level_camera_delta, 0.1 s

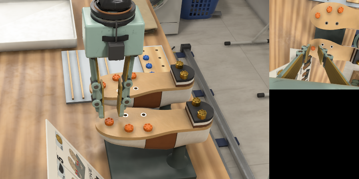R -24 664 780, 0 100 0, 98 0 18, 33. Base. Camera 1737, 3 62 79, 100 -5 0

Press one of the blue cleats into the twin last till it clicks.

R510489549500500500500 B500500500
